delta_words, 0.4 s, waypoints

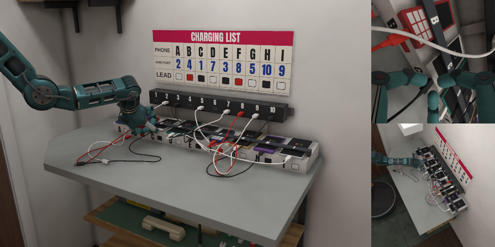R -136 432 1210, 49 66 57, 84 -53 -12, 22, tips 0 -19 136, 14 8 135, -19 11 137. Base. Camera 491, -1 33 95, 100 3 0

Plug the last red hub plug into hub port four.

R left 2 up 8 near 2 tipright 1 open 1t500500499i502501501m502499499 B500500500
